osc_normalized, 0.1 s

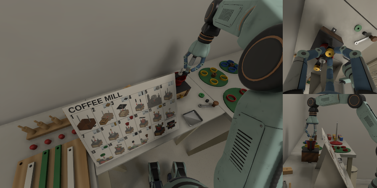R 519 -54 179, -5 12 -99, -91 -42 0, 29, tips 0 -22 147, 19 11 146, -20 11 147. Camera 52 209 557, 61 0 -79, -1 -100 0

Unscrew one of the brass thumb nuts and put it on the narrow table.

[0.000, 0.000, -0.005, -0.010, 0.020, -0.175, 0.60, 0.000, 0.000, 0.000, 0.000, 0.000, 0.000, 0.000, 0.000, 0.000]
